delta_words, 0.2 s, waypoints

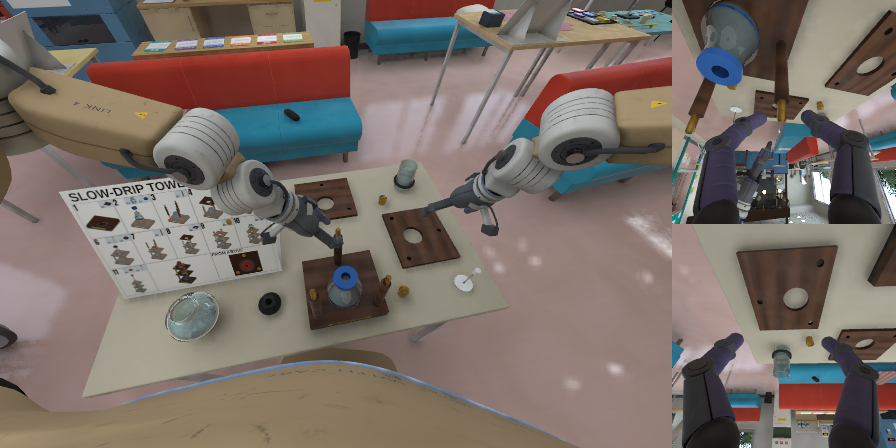R 277 455 366, -5 93 37, -99 -1 -11, 93, tips 0 -57 147, 0 53 147. L -11 431 295, 50 82 27, -48 1 88, 40, tips 0 28 146, 0 -28 147. Base. Head 4 54. Camera 633, 0 81 58, 100 0 0

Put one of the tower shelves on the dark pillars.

R right 21 down 54 away 27 tipaway 6 ccw 2 tipleft 1 open 5t500498499i500505499 L left 10 up 21 near 4 cw 1 close 1t500500500i500500500 B500500500 E500500
